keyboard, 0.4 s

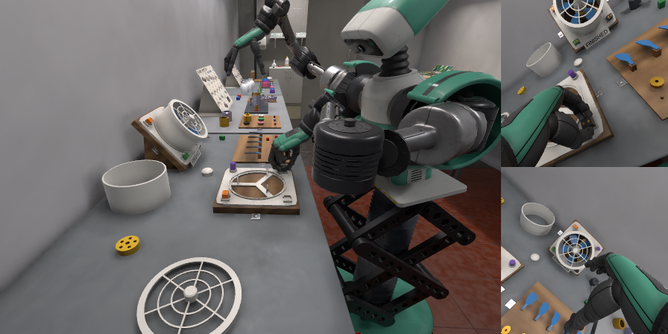R -17 80 909, 0 100 0, -99 0 -11, 96, tips 15 -12 123, 21 106 124, 4 106 125, -13 107 122, -28 104 102. L 98 340 710, -2 100 9, 100 2 -3, 14, tips 14 -32 124, 24 -60 125, 6 -61 125, -10 -43 56, -22 -42 51. Camera 1237, -1 43 90, 100 1 0

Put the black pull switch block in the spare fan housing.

L> z11 thumb 1 5 0 index 0 -6 0 middle 0 -6 0 ring 0 0 3 little 0 0 3
